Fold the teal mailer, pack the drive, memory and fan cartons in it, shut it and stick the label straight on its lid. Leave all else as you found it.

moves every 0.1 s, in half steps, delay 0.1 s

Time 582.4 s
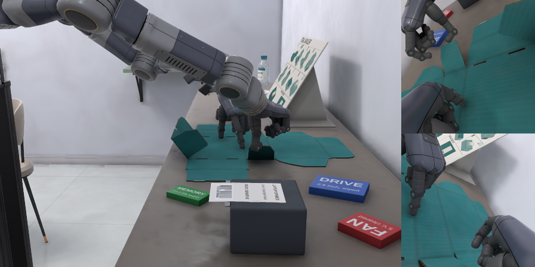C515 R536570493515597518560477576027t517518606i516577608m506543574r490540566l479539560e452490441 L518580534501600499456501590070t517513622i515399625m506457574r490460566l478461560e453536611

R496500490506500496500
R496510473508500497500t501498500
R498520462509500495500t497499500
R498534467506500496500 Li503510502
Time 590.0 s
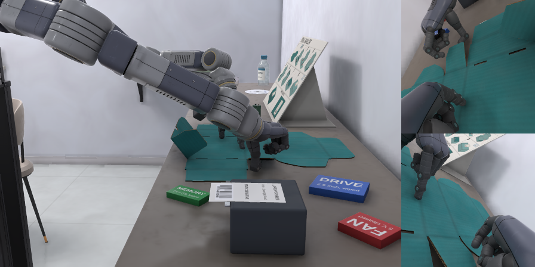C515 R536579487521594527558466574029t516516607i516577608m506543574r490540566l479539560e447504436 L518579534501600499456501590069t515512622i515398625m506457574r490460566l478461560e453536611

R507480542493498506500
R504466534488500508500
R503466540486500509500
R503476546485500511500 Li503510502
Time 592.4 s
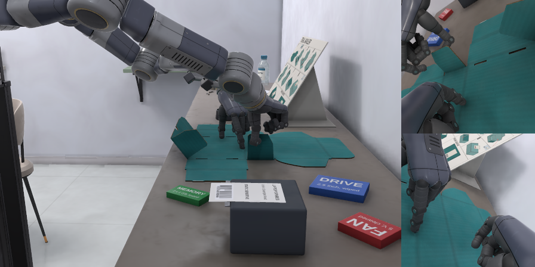C515 R537570501513598516559480578029t516516607i516577608m506543574r490540566l479539560e455490445 L518579534501600500456501590069t515511622i516398625m506457574r490460566l478461560e453536611

Li502511503
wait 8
Li502510502
hold
hold
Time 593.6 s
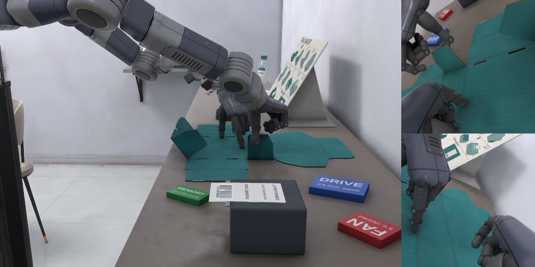C515 R537570501513598516560480578029t516516607i516577608m506543574r490540566l479539560e455490445 L518580534500600500456500590069t515511622i515398625m506457574r490460566l478461560e453536611

hold
Li503511503
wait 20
Lt498497501
hold
hold
hold
hold
hold
hold
hold
hold
hold
hold
hold
Lt499497500
hold
hold
hold
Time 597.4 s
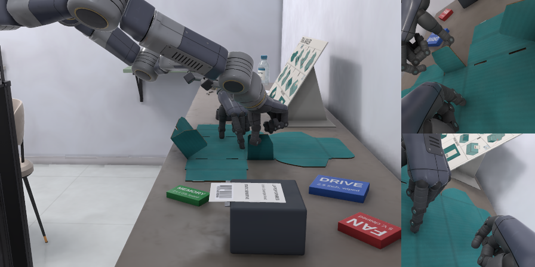C515 R537570501513598516560480578029t516516607i516577608m506543574r490540566l479539560e455490445 L518579534501600500456501590069t515511622i515398625m506457574r490460566l478461560e453536611

hold
hold
hold
hold
hold
hold
Lt498496501
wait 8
R488486482499500502500
R470472462497500503500
R453484438495500502500
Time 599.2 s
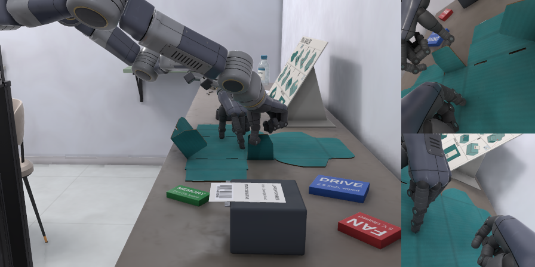C515 R535569500512598515560480578029t516516607i516577608m506543574r490540566l479539560e454488444 L518579534500600500456501590069t515511623i516398625m506457574r490460566l478461560e453536611

R440508423494500504500 Lt498497500
R434524416495500507500
R434534416495500507500
R434538416493500506500
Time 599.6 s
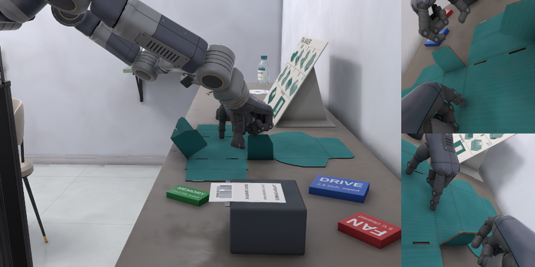C515 R523568484510599511560485578029t516516607i516577608m506543574r490540566l479539560e444482432 L518579534501600500456501590069t515511622i515398625m506457574r490460566l478461560e453536611

R439540422493500506500
R456548448
R475552475497500503500
R490536492
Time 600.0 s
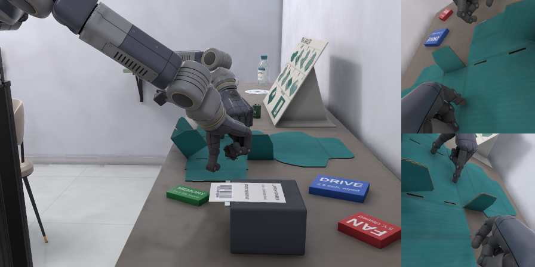C515 R510577467506599508561490579029t516516607i516577608m506543574r490540566l479539560e434485423 L518579534501600500456501590069t515511622i515398625m506457574r490460566l478461560e453536611

hold
hold
hold
hold
hold
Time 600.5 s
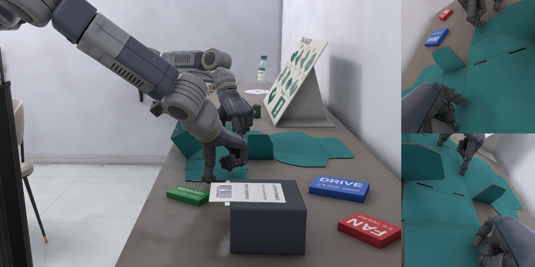C515 R509581466506600506561491579029t516516607i516577608m506543574r490540566l479539560e434487423 L518579534501600500456501590069t515511622i515398625m506457574r490460566l478461560e453536611

hold
hold
Li502511503
hold
Li502511502
hold
Li502510502
hold
Li502511503
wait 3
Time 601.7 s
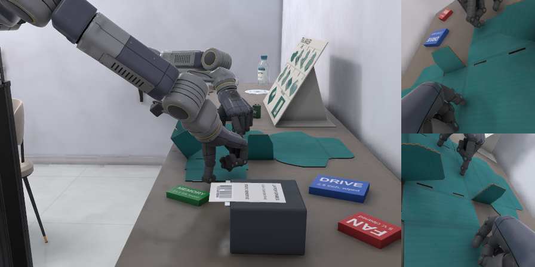C515 R509581466506600506561491579029t516516607i516577608m506543574r490540566l479539560e434487423 L518579534501600500456501590069t515511622i515398625m506457574r490460566l478461560e453536611

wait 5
Li503511503
hold
hold
hold
Li503510502
hold
hold
Lt499497501
Li503511503
hold
hold
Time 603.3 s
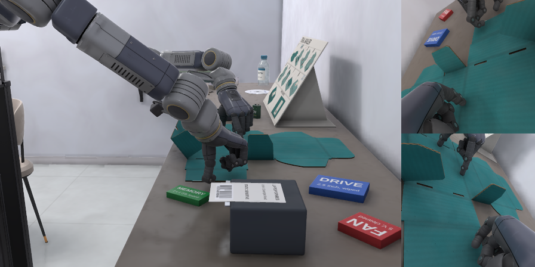C515 R509581466506600506561491579029t516516607i516577608m506543574r490540566l479539560e434487423 L518579534501600499456501590069t515512622i515398625m506457574r490460566l478461560e453536611

hold
hold
Lt499496500
hold
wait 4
